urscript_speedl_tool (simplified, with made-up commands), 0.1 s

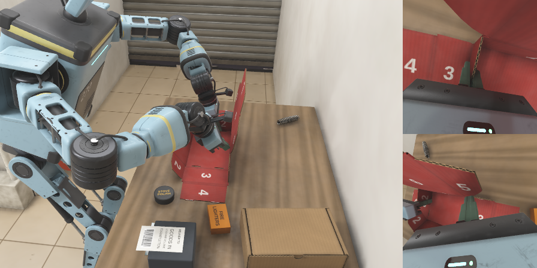R 80 668 884, 54 77 34, 26 23 -94, 0. L 76 781 1153, 35 94 -3, -10 0 -100, 3. Base. Camera 799, 0 58 82, 100 -1 0

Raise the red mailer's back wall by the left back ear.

right: speedl(in_tool([-0.097, 0.180, 0.032, 0.39, 0.06, -0.40]), a=5)
right: rq_move(255)
left: speedl(in_tool([0.000, 0.000, 0.000, 0.00, 0.00, 0.00]), a=5)
left: rq_move(255)
set_base([0.000, 0.000, 0.00])
